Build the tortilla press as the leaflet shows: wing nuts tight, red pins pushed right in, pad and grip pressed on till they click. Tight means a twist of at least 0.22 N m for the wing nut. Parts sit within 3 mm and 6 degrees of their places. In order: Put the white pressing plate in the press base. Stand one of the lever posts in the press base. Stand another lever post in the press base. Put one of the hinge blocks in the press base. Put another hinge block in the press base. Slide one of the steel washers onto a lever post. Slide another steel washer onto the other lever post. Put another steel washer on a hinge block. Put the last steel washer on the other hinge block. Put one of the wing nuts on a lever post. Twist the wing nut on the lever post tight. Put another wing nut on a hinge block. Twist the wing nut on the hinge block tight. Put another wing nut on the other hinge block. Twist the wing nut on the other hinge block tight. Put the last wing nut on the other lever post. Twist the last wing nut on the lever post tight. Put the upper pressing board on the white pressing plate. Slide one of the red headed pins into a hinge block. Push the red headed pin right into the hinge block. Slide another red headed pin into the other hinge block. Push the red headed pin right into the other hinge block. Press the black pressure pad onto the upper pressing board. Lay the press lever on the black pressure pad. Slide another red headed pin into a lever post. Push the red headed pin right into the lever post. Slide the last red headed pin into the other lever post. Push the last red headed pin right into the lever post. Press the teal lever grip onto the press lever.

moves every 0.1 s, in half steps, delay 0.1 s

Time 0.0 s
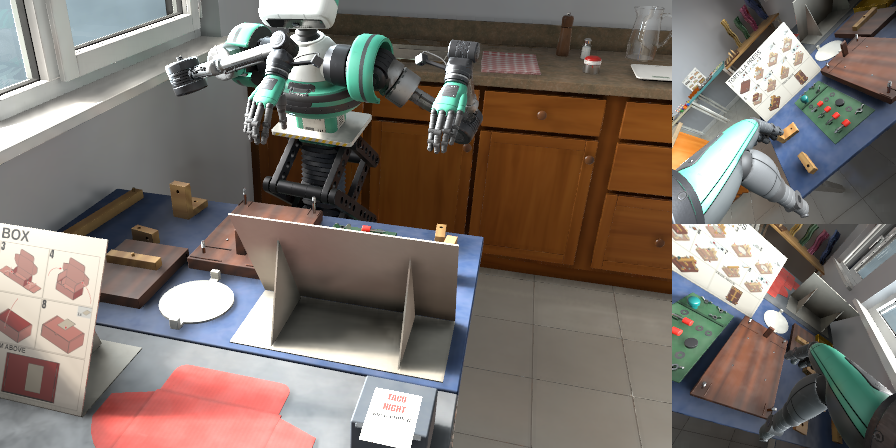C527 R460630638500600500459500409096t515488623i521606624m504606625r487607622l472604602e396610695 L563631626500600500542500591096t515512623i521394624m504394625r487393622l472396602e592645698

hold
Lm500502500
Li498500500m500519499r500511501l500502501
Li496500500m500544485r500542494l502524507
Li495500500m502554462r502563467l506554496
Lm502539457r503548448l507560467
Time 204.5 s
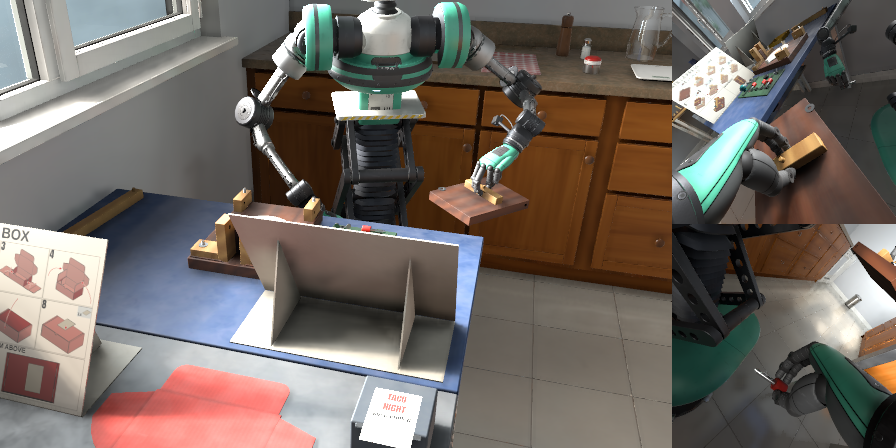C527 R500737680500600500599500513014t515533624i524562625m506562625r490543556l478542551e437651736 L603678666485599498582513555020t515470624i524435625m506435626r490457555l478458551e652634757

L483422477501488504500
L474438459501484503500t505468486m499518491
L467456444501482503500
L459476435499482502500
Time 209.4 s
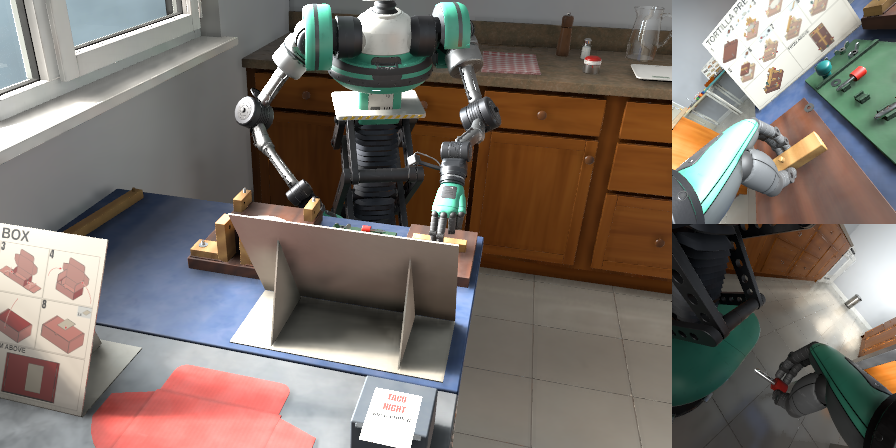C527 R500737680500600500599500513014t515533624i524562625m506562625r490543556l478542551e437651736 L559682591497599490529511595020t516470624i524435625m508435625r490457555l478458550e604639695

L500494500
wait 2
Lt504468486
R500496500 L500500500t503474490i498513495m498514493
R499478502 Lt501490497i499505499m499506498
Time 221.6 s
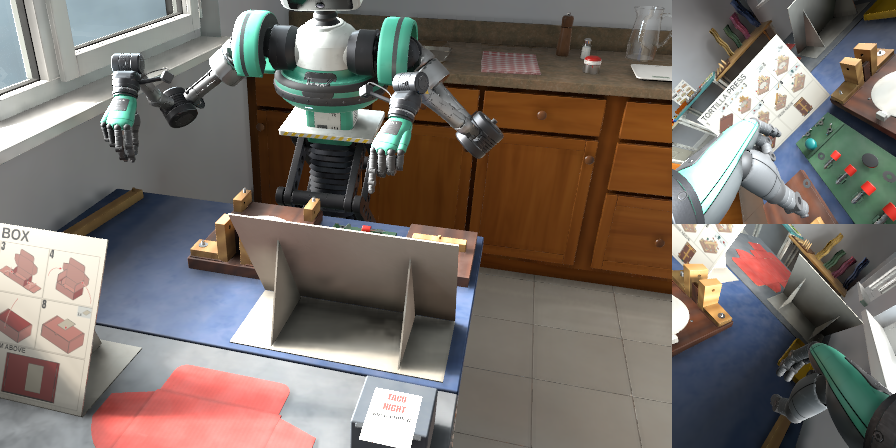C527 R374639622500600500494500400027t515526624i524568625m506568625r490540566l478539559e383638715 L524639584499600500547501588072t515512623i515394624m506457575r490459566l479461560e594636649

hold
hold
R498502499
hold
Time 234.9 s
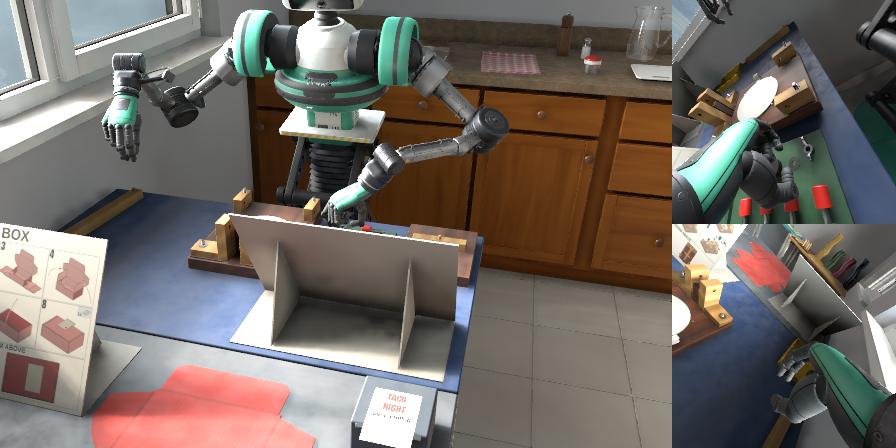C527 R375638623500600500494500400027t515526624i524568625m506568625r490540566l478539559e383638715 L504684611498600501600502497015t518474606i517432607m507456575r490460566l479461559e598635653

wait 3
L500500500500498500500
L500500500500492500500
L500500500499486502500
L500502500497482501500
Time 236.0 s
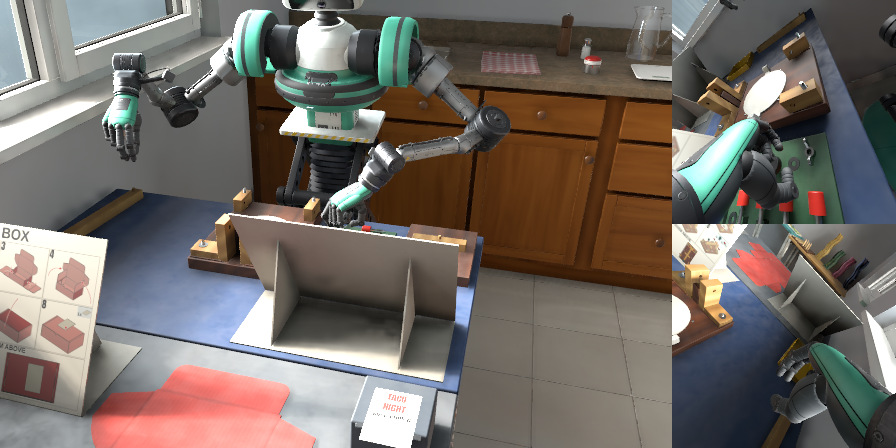C527 R375638623500600500494500400027t515526624i524568625m506568625r490540566l478539559e383638715 L503684611498600500599502514015t518474606i517432607m507456575r490460566l479461559e600634656

L500502500498484499500
L502502501498482499500
L500500500500482500500
L499500502500482500500
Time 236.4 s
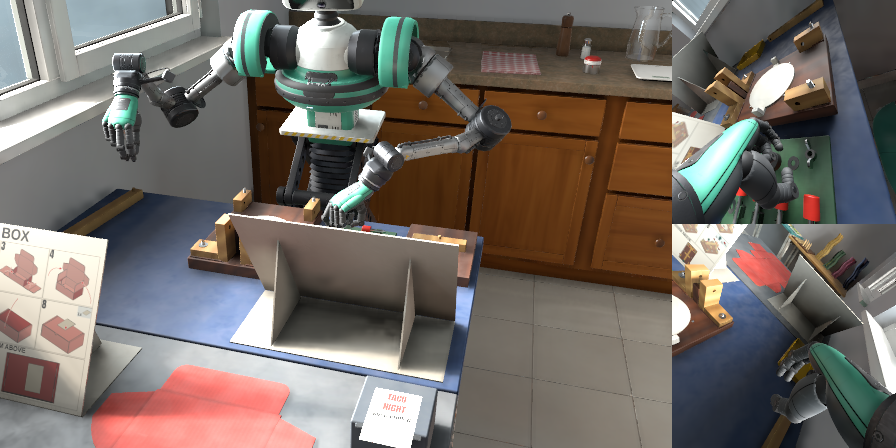C527 R375638623500600500494500400027t515526624i524568625m506568625r490540566l478539559e383638715 L504685611498600500596502527015t518474606i517432607m507456575r490460566l479461559e601635658

L500502500500484500500
L500502500500484500500
L500502500500482500500
L500502500500482500500
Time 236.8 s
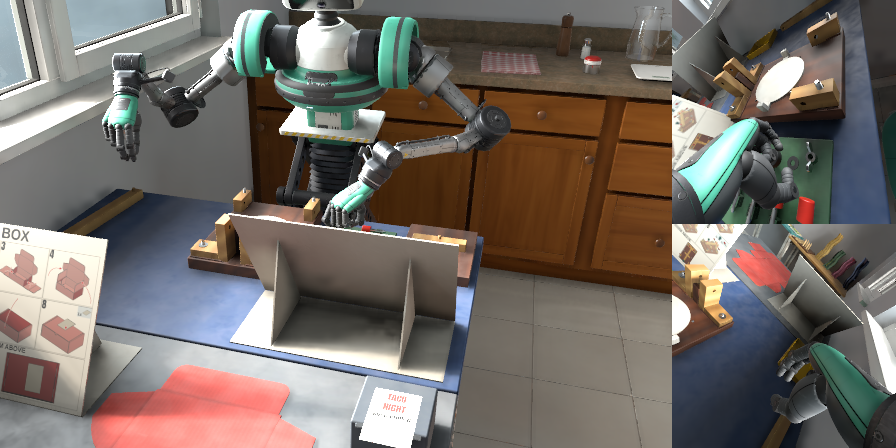C527 R375638623500600500494500400027t515526624i524568625m506568625r490540566l478539559e383638715 L503685611498600500592502539015t518474606i517432607m507456575r490460566l479461559e601636660

L499504502500486500500
L499506502500492500500
L500510500
L502512501
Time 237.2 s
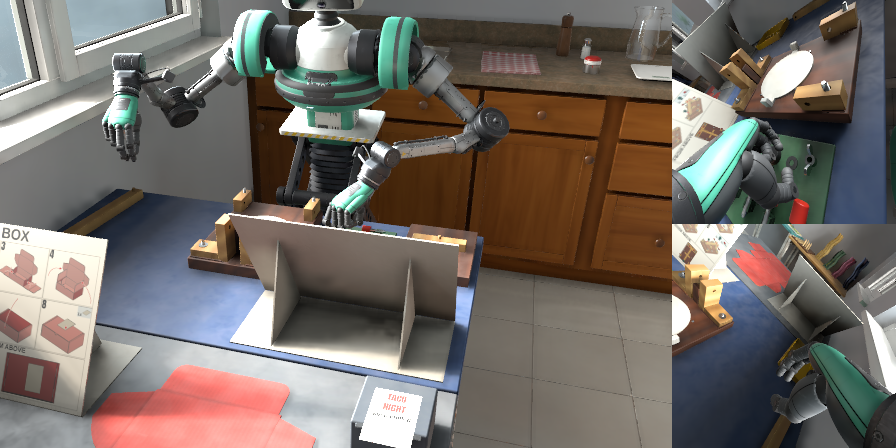C527 R375638623500600500494500400027t515526624i524568625m506568625r490540566l478539559e383638715 L503686611498600500588502547015t518474606i517432607m507456575r490460566l479461559e601637662

L502512501
L500510500
L500510500
L500510500
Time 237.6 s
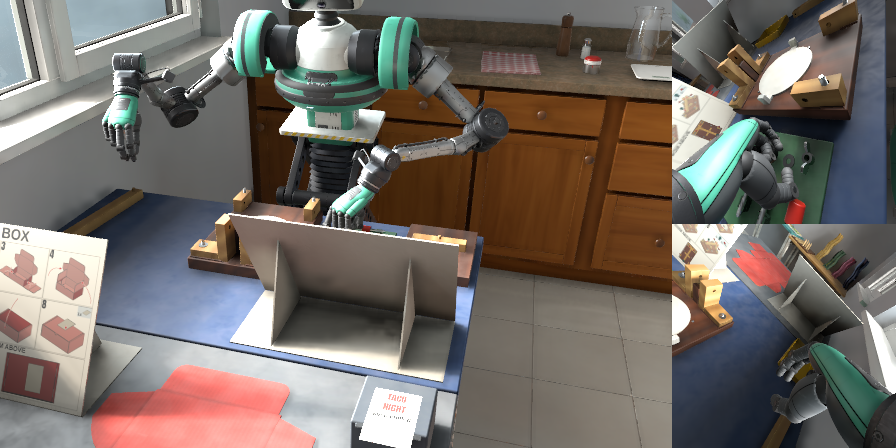C527 R375638623500600500494500400027t515526624i524568625m506568625r490540566l478539559e383638715 L503689611498600500588502547015t518474606i517432607m507456575r490460566l479461559e600638662

L500512500
L500512500
L500510500
L500510500
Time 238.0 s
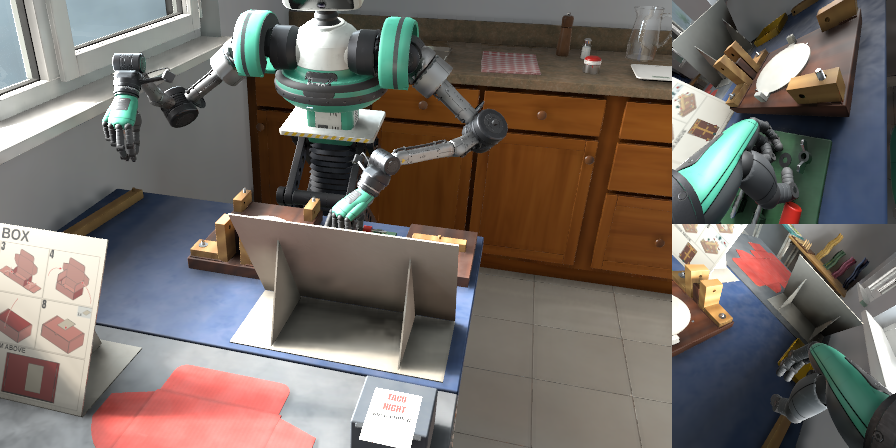C527 R375638623500600500494500400027t515526624i524568625m506568625r490540566l478539559e383638715 L503691611497600500588502547015t518474606i517432607m507456575r490460566l479461559e600638662

L500500500i500500501
Lt499500501
L500500500
hold
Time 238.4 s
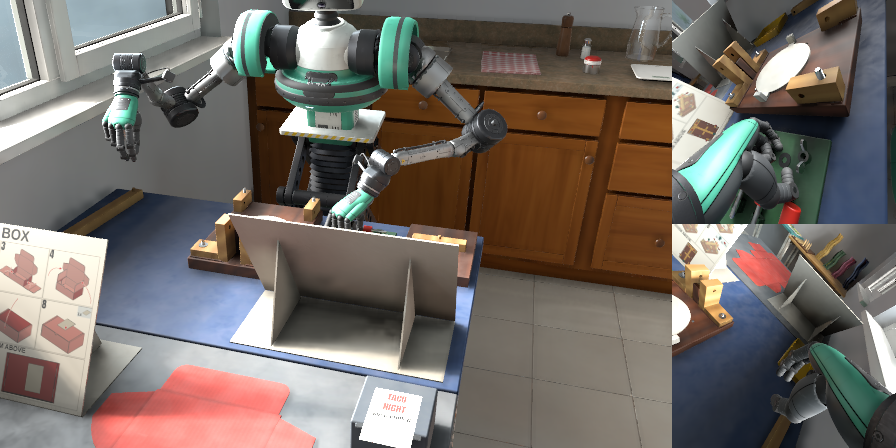C527 R375638623500600500494500400027t515526624i524568625m506568625r490540566l478539559e383638715 L503691611497600500588502547015t517474606i517432607m507456575r490460566l479461559e600638662

hold
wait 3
Lt501496500i500503501
Lt501495500i501505501
L500502500i501505500
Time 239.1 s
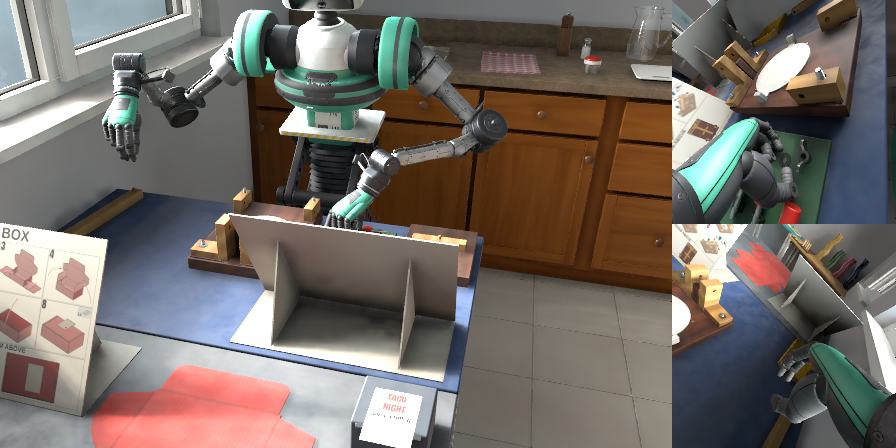C527 R375638623500600500494500400027t515526624i524568625m506568625r490540566l478539559e383638715 L503691611497600500588502547011t517471607i518435608m507456575r490460566l479461559e600638662

Li500505500
Lt500498500i500505500
L502502501t500502500i500501500
Lt500500499i500502499m500500498r500500498l500500499
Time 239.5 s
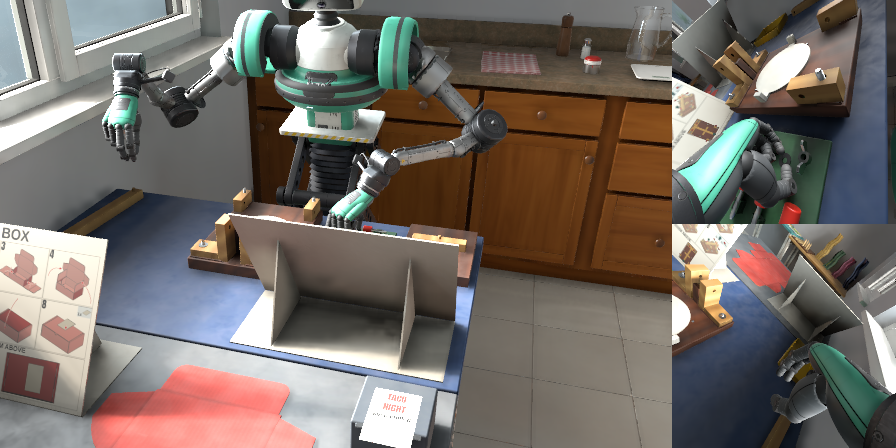C527 R375638623500600500494500400027t515526624i524568625m506568625r490540566l478539559e383638715 L503691611497600500588502547008t517470607i518439608m507456575r490460566l479461559e600638662

Lt500498498i500503498m500500497r500500497l501500497
Lt500496499i500504499m500500497r500500497
Li501504499m500500497r500500497l501499497
Lm500500497r500500497
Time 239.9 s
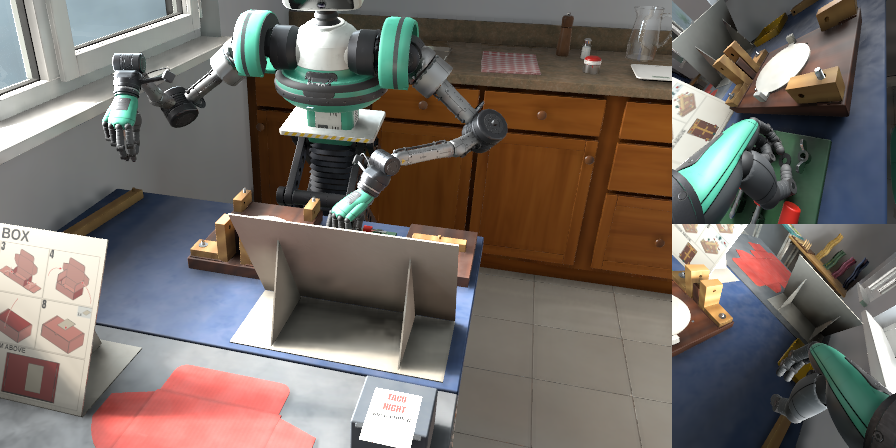C527 R375638623500600500494500400027t515526624i524568625m506568625r490540566l478539559e383638715 L503691611497600500588502547007t517470607i518438608m507456571r490460563l479460556e600638662

Lm500500497r500500497l500500498
Lm500500497r500500497l500500498
L500498500
L500494500m500500497r499499498l500499498
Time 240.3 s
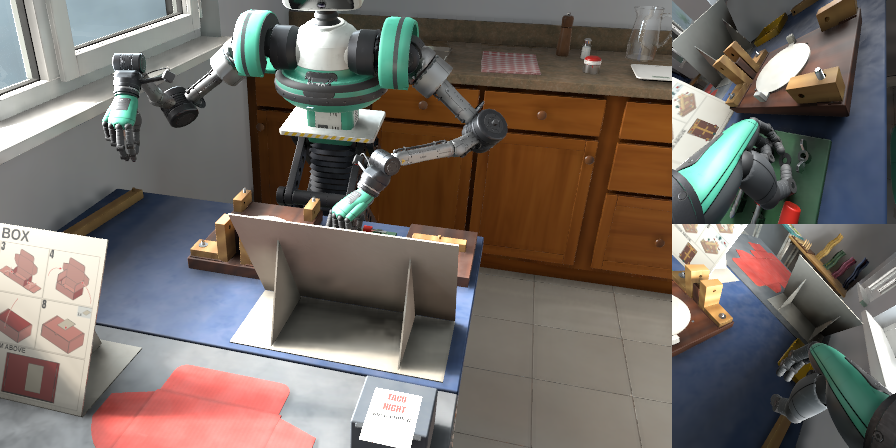C527 R375638623500600500494500400027t515526624i524568625m506568625r490540566l478539559e383638715 L504691611498600500588502547007t517470607i518438608m507456567r491460559l479460553e600638662

L498488499
L497472503498506499500
L493456508497514501500t501497498m500499499r500498499
L483442519498534506500
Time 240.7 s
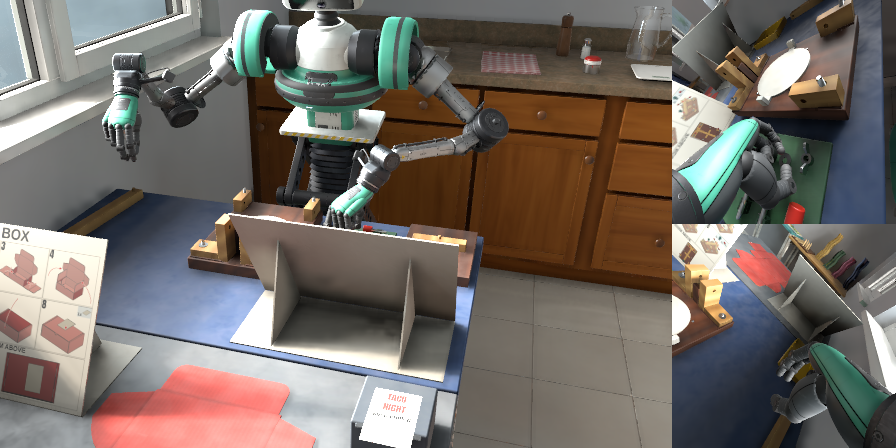C527 R375638623500600500494500400027t515526624i524568625m506568625r490540566l478539559e383638715 L503686612497600499590503543007t517470607i518439608m507456565r490459558l479459552e601636661

L472438531499554510500
L465448539499570515500
L462460542501578515500
L460466543503580516500
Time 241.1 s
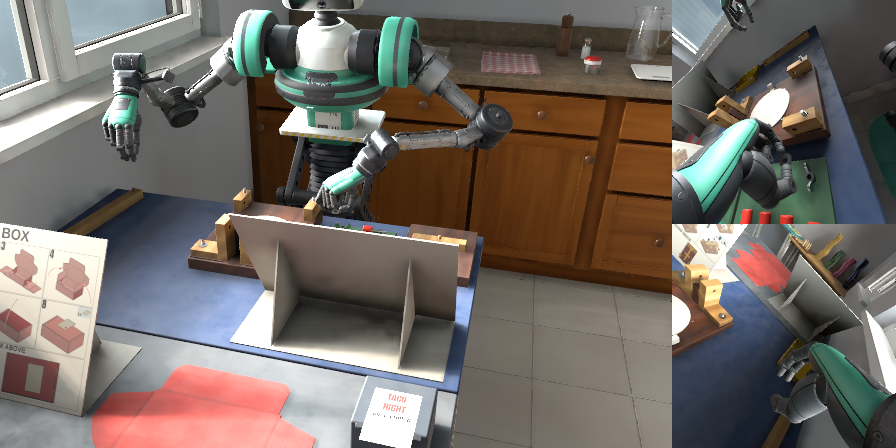C527 R375638623500600500494500400027t515526624i524568625m506568625r490540566l478539559e383638715 L496675620489599501599511497008t518469607i518438608m507455564r490458557l479459552e600633654

L458468543505580517500
L458470541507578515500
L459476539508574513500
L466490531509560511500
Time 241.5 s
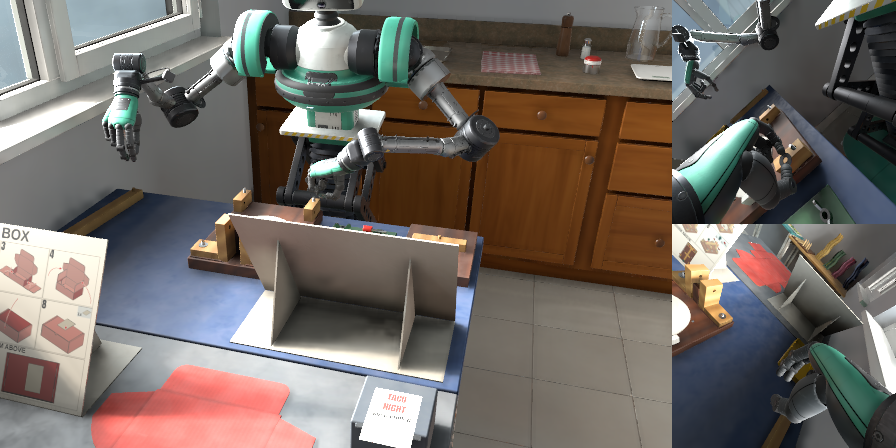C527 R375638623500600500494500400027t515526624i524568625m506568625r490540566l478539559e383638715 L487668629481597512580523445008t518469607i518438608m507455564r490458557l479459552e587639644

L478504522506544506500
L487510512503524503500
L496510505502508501500
L499506502
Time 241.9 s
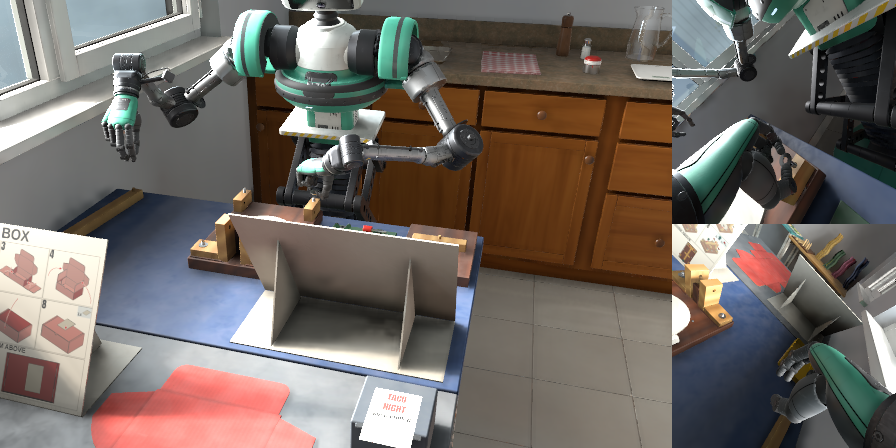C527 R375638623500600500494500400027t515526624i524568625m506568625r490540566l478539559e383638715 L484670632481596519566527430008t518469607i518438608m507455564r490458557l479459552e580642641

hold
L500500500
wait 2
L500500500
L500504500
L501506498503500499500
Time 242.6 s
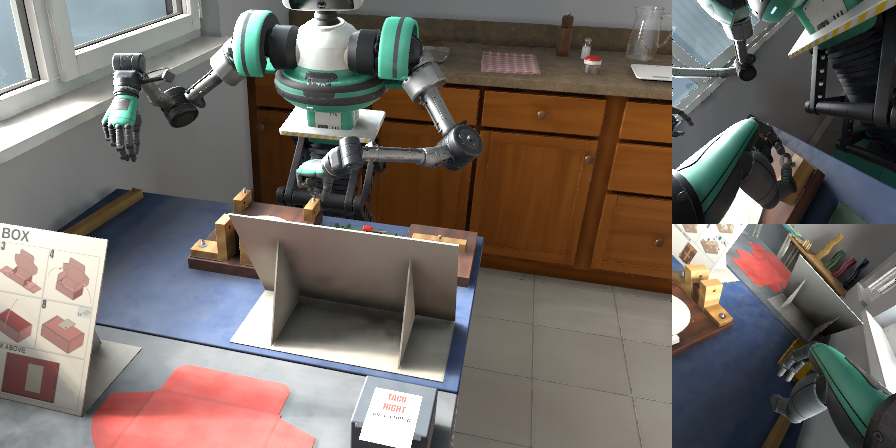C527 R375638623500600500494500400027t515526624i524568625m506568625r490540566l478539559e383638715 L484670632481596519566527430008t518469607i518438608m507455564r490458557l479459552e580642641

L501508498
L500508500
L499508502
hold
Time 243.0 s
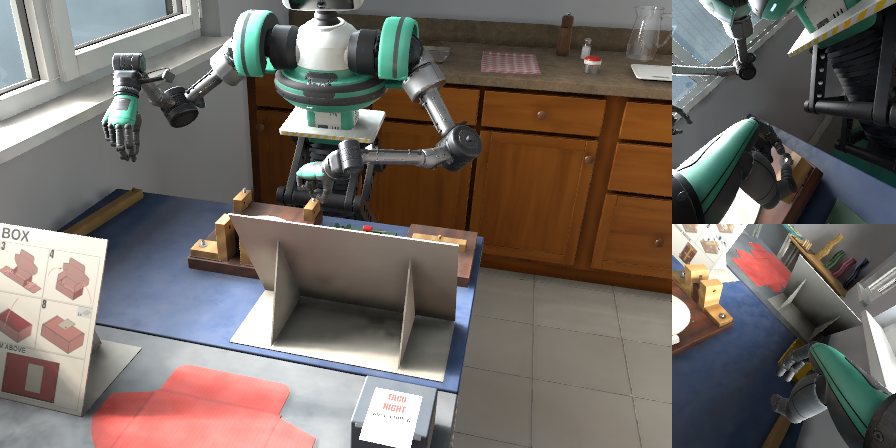C527 R375638623500600500494500400027t515526624i524568625m506568625r490540566l478539559e383638715 L484672632482596520566527430008t518469607i518438608m507455564r490458557l479459552e579643641

L499502502
L497500503
L497500503498500499500
L497500503496500499500
